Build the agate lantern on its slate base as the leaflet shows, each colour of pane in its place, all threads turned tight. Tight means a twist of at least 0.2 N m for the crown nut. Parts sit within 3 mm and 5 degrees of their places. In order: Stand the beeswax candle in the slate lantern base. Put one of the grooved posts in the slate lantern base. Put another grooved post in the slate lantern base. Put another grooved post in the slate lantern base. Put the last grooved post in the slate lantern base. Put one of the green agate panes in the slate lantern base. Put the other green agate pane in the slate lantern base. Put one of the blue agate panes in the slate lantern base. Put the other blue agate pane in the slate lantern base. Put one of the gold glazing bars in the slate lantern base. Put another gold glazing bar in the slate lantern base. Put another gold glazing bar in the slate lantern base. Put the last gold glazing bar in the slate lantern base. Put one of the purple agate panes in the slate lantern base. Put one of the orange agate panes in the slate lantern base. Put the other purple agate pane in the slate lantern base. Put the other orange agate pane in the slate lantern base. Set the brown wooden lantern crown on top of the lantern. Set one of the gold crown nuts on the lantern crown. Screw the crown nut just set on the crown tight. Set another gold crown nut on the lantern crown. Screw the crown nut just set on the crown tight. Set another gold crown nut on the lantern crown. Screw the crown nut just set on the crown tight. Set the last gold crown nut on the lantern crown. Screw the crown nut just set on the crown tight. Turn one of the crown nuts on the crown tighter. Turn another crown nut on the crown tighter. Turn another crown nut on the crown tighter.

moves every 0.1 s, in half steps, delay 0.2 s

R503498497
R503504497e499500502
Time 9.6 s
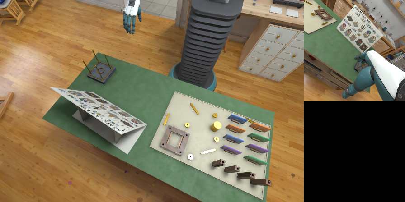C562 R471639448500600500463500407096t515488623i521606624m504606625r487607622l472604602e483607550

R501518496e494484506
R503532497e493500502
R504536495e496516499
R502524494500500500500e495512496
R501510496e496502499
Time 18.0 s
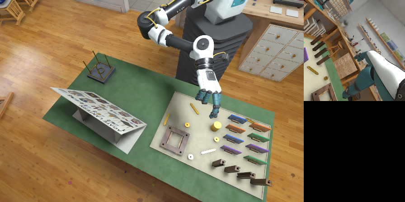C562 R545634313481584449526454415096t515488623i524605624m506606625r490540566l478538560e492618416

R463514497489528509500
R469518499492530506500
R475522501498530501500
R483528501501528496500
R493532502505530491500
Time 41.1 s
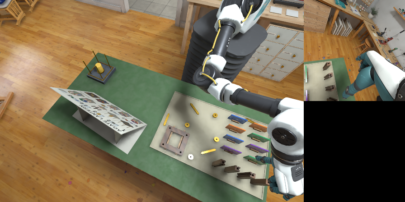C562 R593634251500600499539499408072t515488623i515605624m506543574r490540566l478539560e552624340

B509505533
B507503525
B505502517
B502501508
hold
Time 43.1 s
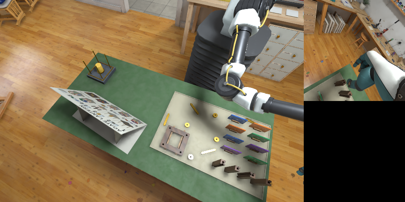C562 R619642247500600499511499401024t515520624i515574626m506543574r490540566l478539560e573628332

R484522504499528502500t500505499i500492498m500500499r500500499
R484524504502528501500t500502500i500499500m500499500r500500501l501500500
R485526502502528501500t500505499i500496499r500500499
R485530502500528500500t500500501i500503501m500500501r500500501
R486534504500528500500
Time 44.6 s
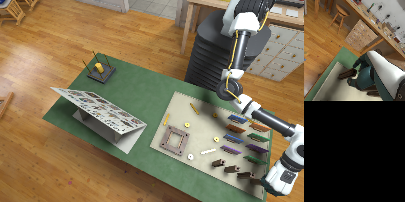C562 R610677247500600500458500409021t515522625i515572626m506543574r490540566l479539559e581645340

hold
hold
Rt500507500i500494500
hold
Rt500507500i500494500
Rt500506500i500494500
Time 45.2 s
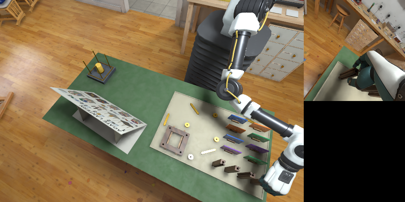C562 R610678247500600500458500409017t515524625i515570626m506543574r490540566l479539559e582646340

Rt500506500i500494500
Rt500506500i500493500
Rt500503499i500497499
Rt500509497i501491497m500500499r500500499
Rt501515495i502485495m500500497r500500497l500500498
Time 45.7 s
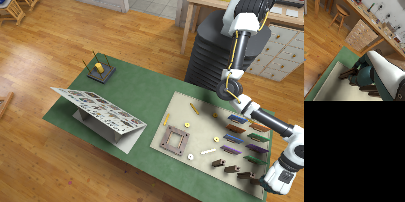C562 R610678247500600500458500409007t515531626i515563626m506543574r490540566l479539559e582646340

Rt502519493i503482493
R499494504m500500497r500500497l501500497
R499478504i503482494m500500497r500500497
R499456502m500500497r500500497l501501497
R499428502m500500497r500500497
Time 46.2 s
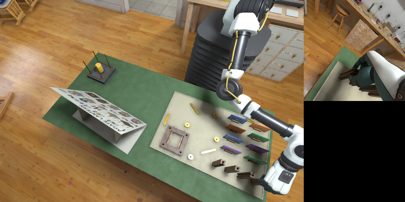C562 R610678247500600500458500409005t515533624i515561625m506544571r490540563l479539557e582646340

R501404502
R501386502m500500497r500500497l500500498
R501378504
R499372504
R499376502m500500497r499501498l500501499
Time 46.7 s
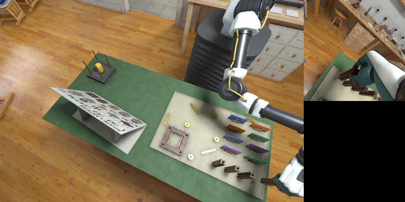C562 R610655247500600500458500409005t515533624i515562626m507544567r491540559l479540553e581639336

R499396502
R501422504
R501460504i503481493m500501498r500501499l500501499
R499484502
hold
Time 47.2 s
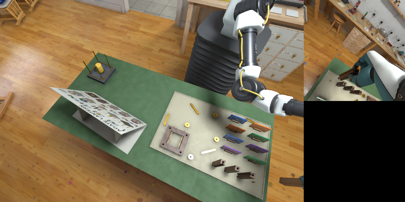C562 R610629247500600500458500409005t515533624i515562626m507544564r490541557l479541552e590629329

R499496504r500502499
hold
B498500496
B495499487
B491499477
B487499468
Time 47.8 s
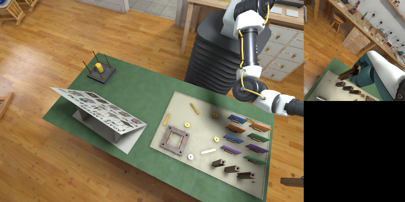C562 R609629247500600500458500409005t515533624i515562626m507545562r490543556l478542551e591628329

B484499459
B481498452
B478498444
B475498438
B473498432
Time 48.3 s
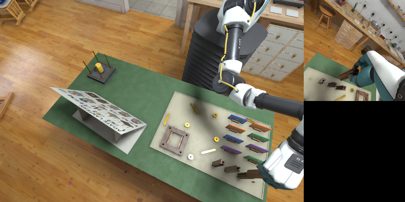C562 R577629255500600500446500416005t515533624i515562626m507545562r490543556l478542551e569628338

B471498427
B469498423
B468498421
B468499420
B468499418
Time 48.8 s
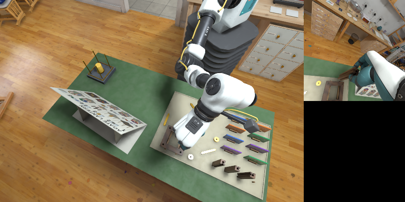C562 R518629282500600500426500432005t515533624i515562626m507545562r490543556l478542551e532628364

B468498419
Rt501517495 B469498422
B470498425
B471498427
B473498433
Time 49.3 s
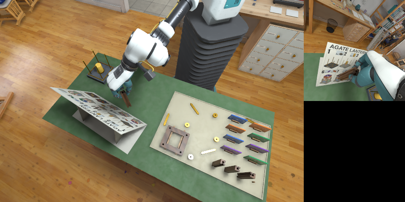C562 R461629331500600500410500457005t515533624i515562626m507545562r490543556l478542551e499628405

B476499438
B479499446
B481498453
B485498462
B489499471
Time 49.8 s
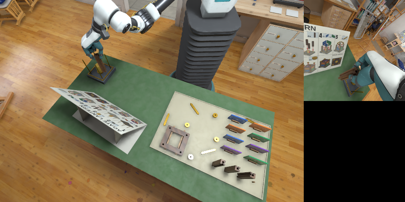C562 R427629382500600500402500481006t515533625i515561626m507545562r490543556l478542551e482628444

B492500480
B496500490
hold
hold
hold
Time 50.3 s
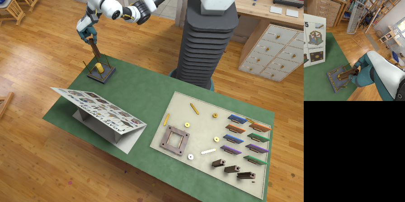C562 R418629405500600500400500491006t515533625i515561626m507545562r490543556l478542551e478628461

hold
hold
hold
R489490524499512502500
R471486547501526502500
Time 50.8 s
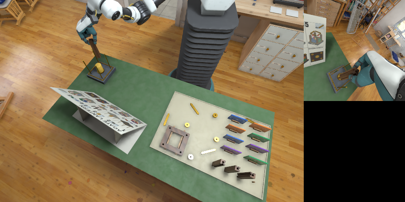C562 R418629404500600500400500491006t515533625i515561626m507545562r490543556l478542551e478628461

R452482573501538502500
R443484589501546504500
R438498598501552504500
R443516591503550505500
R462536562503534503500
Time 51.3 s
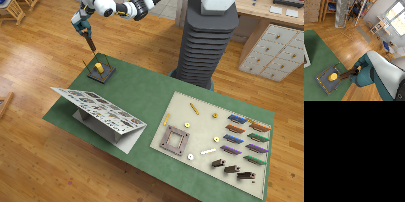C562 R408627417498600501401498516006t515533625i515561626m507545562r490543556l478542551e474624466

R484550531501518502500
R498544512
R503528505
R503510503
hold
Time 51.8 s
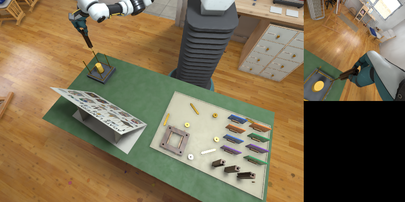C562 R398637431497600503409496542006t515533625i515561626m507545562r490543556l478542551e471624476

hold
R504498501499502498500
R502500501497502497500
R502498501497502497500
hold
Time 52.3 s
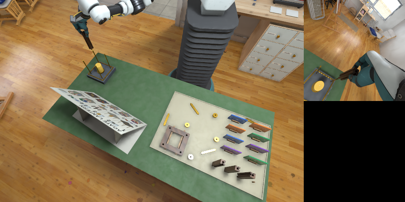C562 R398639431497600502409496542006t515533625i515561626m507545562r490543556l478542551e471624477

hold
hold
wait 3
R503500503
R503502503
R503504503
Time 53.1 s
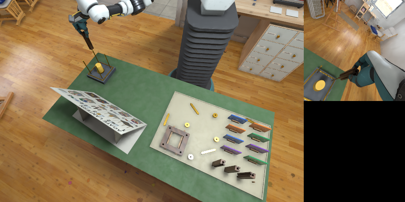C562 R398639431499600501410498543006t515533625i515561626m507545562r490543556l478542551e471624476

R504504501
R503504503
R503502505
R502498507
R502498507
